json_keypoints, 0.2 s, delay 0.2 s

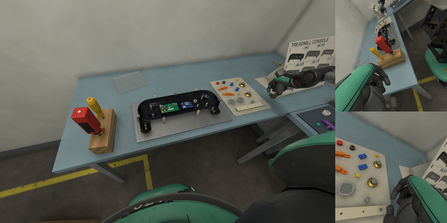R 426 -668 82, 0 0 -100, 87 -50 0, 5, tips 17 32 106, 18 62 108, 7 43 74, -10 40 66, -22 39 59. L 341 460 223, -1 0 -100, -26 97 0, 16, tips 17 -25 107, 17 -68 108, 6 -43 74, -10 -41 66, -21 -39 59. Base. Head -15 47. Camera 117 -20 515, 59 -18 -79, -25 -97 2
{"right": {"points": [426.0, -668.4, 202.0, 415.2, -661.7, 82.0, 437.0, -674.3, 82.0], "thumb": [17.1, 32.4, 106.2], "index": [18.0, 61.8, 108.3], "middle": [6.7, 43.4, 73.8], "ring": [-10.0, 39.8, 66.1], "little": [-21.7, 39.2, 59.2]}, "left": {"points": [342.3, 460.0, 342.7, 336.9, 476.9, 222.7, 346.1, 442.4, 222.8], "thumb": [17.1, -25.2, 106.8], "index": [17.1, -68.4, 107.6], "middle": [6.2, -43.3, 73.7], "ring": [-9.7, -40.6, 66.3], "little": [-20.9, -38.7, 59.4]}, "base": [0.0, 0.0, 0.000], "head": [-0.258, 0.815]}

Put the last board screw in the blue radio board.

{"right": {"points": [422.5, -681.1, 155.2, 412.1, -674.8, 35.2, 434.1, -687.3, 35.3], "thumb": [17.1, 32.2, 106.2], "index": [18.0, 61.7, 108.2], "middle": [6.6, 43.5, 74.0], "ring": [-10.0, 39.8, 65.8], "little": [-21.3, 39.7, 58.9]}, "left": {"points": [342.6, 459.9, 342.6, 337.2, 476.7, 222.6, 346.2, 442.6, 222.6], "thumb": [17.1, -25.3, 106.8], "index": [16.7, -68.4, 107.5], "middle": [6.2, -43.3, 73.9], "ring": [-9.8, -40.7, 66.4], "little": [-20.6, -38.6, 59.3]}}
